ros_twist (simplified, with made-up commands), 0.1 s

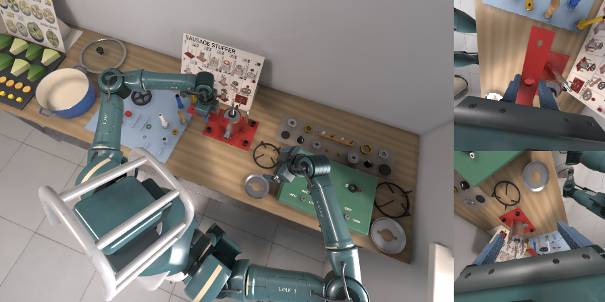R 441 -185 325, 10 41 -91, -100 2 -10, 110. L 482 163 252, -1 1 -100, 97 25 0, 36. Base. Camera 135 -178 1081, 30 20 -93, 60 -80 2

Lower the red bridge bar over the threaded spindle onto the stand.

right_twist: {linear: {x: 0.000, y: 0.000, z: 0.000}, angular: {x: 0.00, y: 0.00, z: 0.00}}
right_gripper: {position: 0.110}
left_twist: {linear: {x: 0.154, y: -0.141, z: 0.120}, angular: {x: 0.00, y: 0.00, z: 0.00}}
left_gripper: {position: 0.000}
cmd_vel: {linear: {x: 0.000, y: 0.000}, angular: {z: 0.00}}
